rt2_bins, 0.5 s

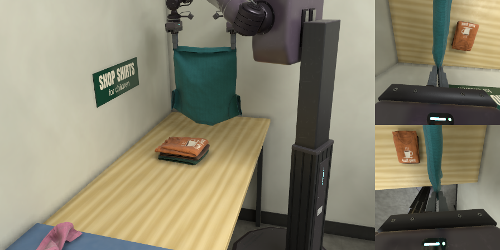R 359 -59 1283, 0 0 -100, 44 -90 0, 6. L 632 70 1283, 0 0 -100, -42 91 0, 4. Base. Camera -724 1365 1539, 66 -66 -35, -72 -70 -4

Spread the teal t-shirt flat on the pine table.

0 127 124 128 128 128 136 239 123 132 128 128 128 135 255 128 128 128
